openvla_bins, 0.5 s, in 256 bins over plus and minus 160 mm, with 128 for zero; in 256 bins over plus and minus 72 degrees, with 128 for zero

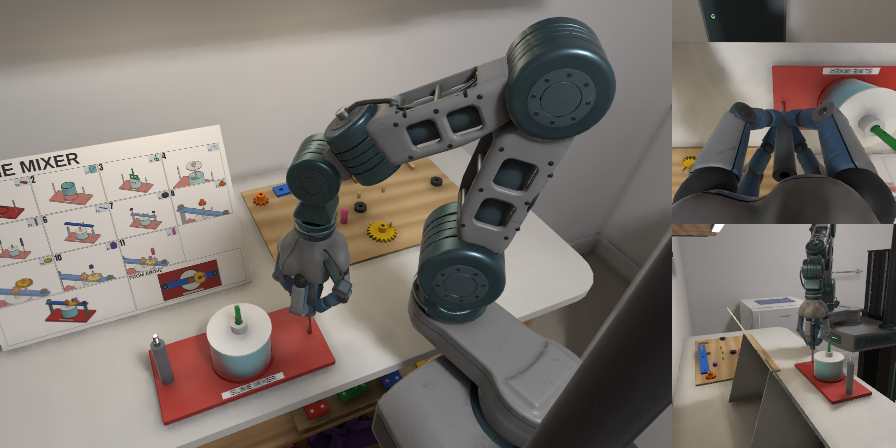R -41 124 812, -7 74 66, -93 -28 22, 13, tips 0 -16 156, 16 0 156, 0 16 156, -16 0 156. Base. Camera 736, 6 -74 -66

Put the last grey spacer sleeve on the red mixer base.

126 158 155 128 128 128 0 128 128 128 128 128 128 128 128 128 128 128 128 128 128 128
